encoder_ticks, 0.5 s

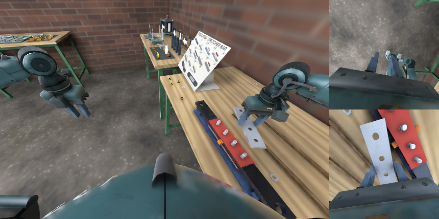R joints 72 75 -69 118 -92 95 49, 382 -339 96, 0 0 -100, 12 99 0, 50. L joints 98 72 -92 114 94 -94 46, 400 329 127, 1 0 -100, 5 -100 0, 30. Torso joints 374. Base. Head 0 46. Camera 110 0 453, 70 0 -72, 0 -100 0
2866,2900,1267,3387,998,3134,2602,50,3158,2865,1002,3348,3119,983,2568,30,374,0,0,2048,2049,2570

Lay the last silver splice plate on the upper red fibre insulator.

2871,2894,1280,3475,1020,3156,2480,40,3158,2866,1002,3349,3118,984,2567,30,375,0,0,2048,2050,2570
